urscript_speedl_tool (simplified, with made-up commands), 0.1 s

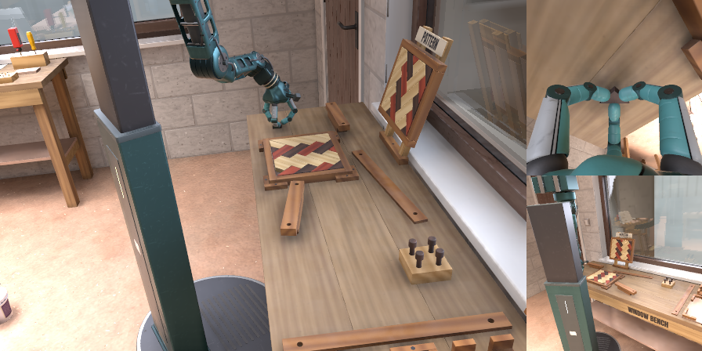R -7 665 1562, 0 100 0, -96 0 -28, 16, tips 0 -16 136, 14 8 136, -14 8 137. Base. Camera 1479, -5 48 88, 100 10 0

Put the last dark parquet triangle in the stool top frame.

speedl(in_tool([0.054, 0.016, -0.103, 0.00, 0.00, 0.90]), a=5)
rq_move(253)
set_thumb([0.000, 0.000, 0.000])
set_index([0.000, 0.000, 0.000])
set_middle([0.000, 0.000, 0.000])
set_base([0.000, 0.000, 0.00])
